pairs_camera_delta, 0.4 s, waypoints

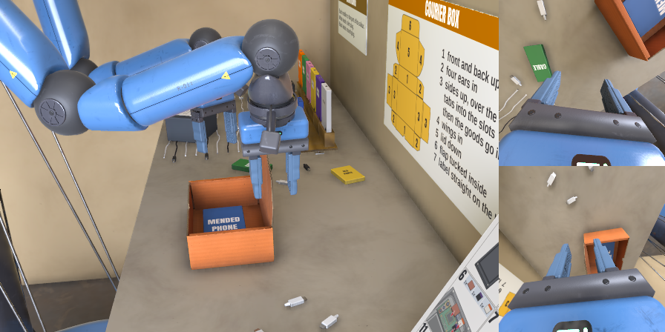R 39 30 841, 5 83 56, -99 11 -7, 44. L -75 -55 1267, 9 94 33, -75 28 -60, 76. Base. Camera 557, -6 -92 -40

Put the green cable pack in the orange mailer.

R: position x=+1 y=+1 z=+1 rotation rx=+0.2 ry=+0.2 rz=+0.6 | L: position x=+71 y=+1 z=+83 rotation rx=+2.6 ry=-16.2 rz=-4.8 | base forward=+0 left=+0 turn_left=+0.0
